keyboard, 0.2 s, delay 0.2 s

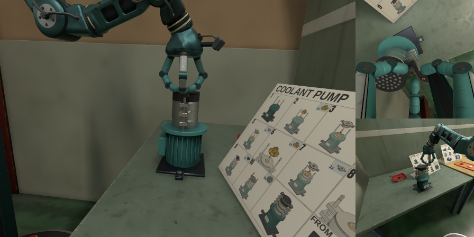R 15 56 536, 1 100 0, -88 1 -47, 26, tips 0 -22 137, 18 10 136, -18 11 137. Base. Camera 287, 1 23 97, 100 -5 0

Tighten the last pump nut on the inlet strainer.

> d16 w8 x1 thumb 0 1 0
